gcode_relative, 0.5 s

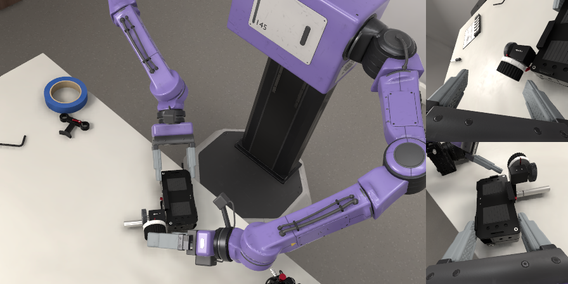R 514 24 814, 53 66 -53, 78 -62 0, 70. L 665 137 849, 39 -80 -46, -65 12 -75, 94. Camera 1055 417 1840, -53 -30 -79, -65 75 14

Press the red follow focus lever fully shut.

T1 G91 G1 X0.0 Y0.0 Z0.0 A0.0 B0.0 C0.0 S59.4
T2 G91 G1 X3.7 Y-28.4 Z-8.2 A2.8 B-11.2 C-14.3 S94.0
